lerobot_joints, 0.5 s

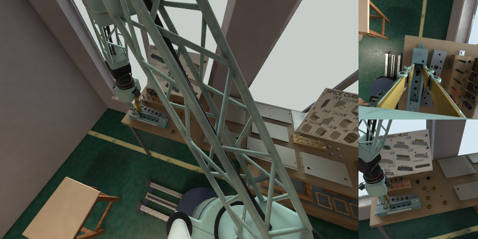R joints -58 47 102 1 31 -33, 445 668 82, -1 0 -100, 100 0 -1, 30. Torso joints 225. Base. Camera 46 233 781, 51 18 -84, 33 -94 0
{"j1.pos": -58.0, "j2.pos": 47.2, "j3.pos": 102.0, "j4.pos": 0.7, "j5.pos": 30.8, "j6.pos": -32.7, "grip.pos": 17, "t1.pos": 225.1, "forward.pos": 0.0, "left.pos": 0.0, "turn_left.pos": 0.0}

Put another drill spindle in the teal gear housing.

{"j1.pos": -57.9, "j2.pos": 44.4, "j3.pos": 101.6, "j4.pos": 0.6, "j5.pos": 34.0, "j6.pos": -32.7, "grip.pos": 17, "t1.pos": 225.2, "forward.pos": 0.0, "left.pos": 0.0, "turn_left.pos": 0.0}
